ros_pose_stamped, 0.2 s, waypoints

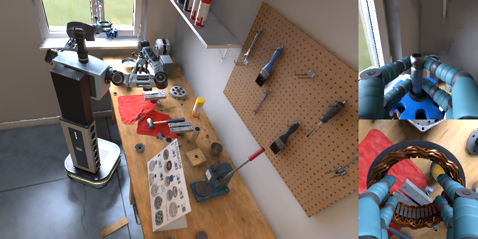R 342 -291 229, 1 1 -100, 98 -20 0, 59, tips 18 -40 137, 19 35 138, -19 34 139, -19 -40 138. L 545 61 406, 82 -57 -1, -57 -82 0, 8, tips 18 11 130, 19 -13 131, -19 -14 131, -19 12 130. Base. Camera -1021 -754 1281, 69 4 -72, 25 -95 19
right_pose: {position: {x: 0.3418, y: -0.2909, z: 0.2292}, orientation: {x: -0.774, y: -0.634, z: -0.006, w: 0.003}}
right_gripper: {position: 0.0590}
right_thumb: {thumb_x: 0.0177, thumb_y: -0.0402, thumb_z: 0.1375}
right_index: {index_x: 0.0186, index_y: 0.0350, index_z: 0.1385}
right_middle: {middle_x: -0.0186, middle_y: 0.0344, middle_z: 0.1387}
right_ring: {ring_x: -0.0186, ring_y: -0.0403, ring_z: 0.1381}
left_pose: {position: {x: 0.5453, y: 0.0606, z: 0.4055}, orientation: {x: 0.677, y: -0.210, z: 0.673, w: 0.211}}
left_gripper: {position: 0.0082}
left_thumb: {thumb_x: 0.0181, thumb_y: 0.0110, thumb_z: 0.1301}
left_index: {index_x: 0.0186, index_y: -0.0133, index_z: 0.1306}
left_middle: {middle_x: -0.0186, middle_y: -0.0141, middle_z: 0.1307}
left_ring: {ring_x: -0.0186, ring_y: 0.0119, ring_z: 0.1302}
base: {forward: 0.0000, left: 0.0000, turn_left: 0.000}

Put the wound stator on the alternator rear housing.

right_pose: {position: {x: 0.3462, y: -0.3411, z: 0.2233}, orientation: {x: -0.826, y: -0.564, z: -0.003, w: -0.002}}
right_gripper: {position: 0.1117}
right_thumb: {thumb_x: 0.0307, thumb_y: -0.0939, thumb_z: 0.1110}
right_index: {index_x: 0.0186, index_y: 0.1040, index_z: 0.1025}
right_middle: {middle_x: -0.0186, middle_y: 0.1036, middle_z: 0.1027}
right_ring: {ring_x: -0.0186, ring_y: -0.1035, ring_z: 0.1019}
left_pose: {position: {x: 0.5427, y: 0.0607, z: 0.4103}, orientation: {x: 0.674, y: -0.209, z: 0.676, w: 0.212}}
left_gripper: {position: 0.0000}
left_thumb: {thumb_x: 0.0186, thumb_y: -0.0110, thumb_z: 0.1179}
left_index: {index_x: 0.0186, index_y: 0.0220, index_z: 0.1080}
left_middle: {middle_x: -0.0186, middle_y: 0.0216, middle_z: 0.1079}
left_ring: {ring_x: -0.0186, ring_y: -0.0210, ring_z: 0.1085}
